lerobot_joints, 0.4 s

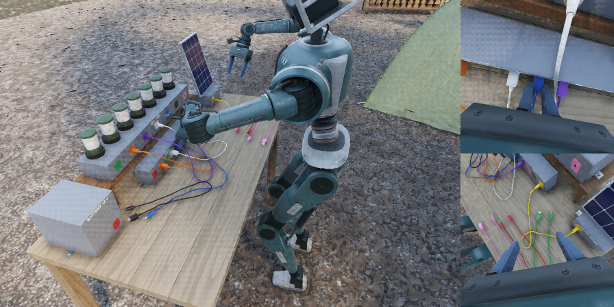R joints 106 83 -104 114 109 -68 -38, 417 -310 227, 20 43 -88, 91 -42 0, 75. L joints 76 27 -99 88 56 -66 71, 546 104 43, 37 0 -93, 0 -100 0, 17. Torso joints 419. Base. Camera -26 1058 813, 27 -75 -61, -95 -31 -5
{"right_j1.pos": 105.6, "right_j2.pos": 82.9, "right_j3.pos": -103.7, "right_j4.pos": 113.6, "right_j5.pos": 109.4, "right_j6.pos": -67.9, "right_j7.pos": -37.7, "right_grip.pos": 68, "left_j1.pos": 76.1, "left_j2.pos": 27.3, "left_j3.pos": -99.3, "left_j4.pos": 88.4, "left_j5.pos": 56.4, "left_j6.pos": -65.8, "left_j7.pos": 70.9, "left_grip.pos": 15, "t1.pos": 418.8, "forward.pos": 0.0, "left.pos": 0.0, "turn_left.pos": 0.0}

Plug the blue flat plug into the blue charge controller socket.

{"right_j1.pos": 105.6, "right_j2.pos": 83.0, "right_j3.pos": -103.7, "right_j4.pos": 113.6, "right_j5.pos": 109.4, "right_j6.pos": -67.9, "right_j7.pos": -37.7, "right_grip.pos": 68, "left_j1.pos": 76.0, "left_j2.pos": 27.3, "left_j3.pos": -99.1, "left_j4.pos": 88.1, "left_j5.pos": 56.8, "left_j6.pos": -65.9, "left_j7.pos": 70.4, "left_grip.pos": 27, "t1.pos": 418.7, "forward.pos": -0.2, "left.pos": 0.0, "turn_left.pos": 0.0}
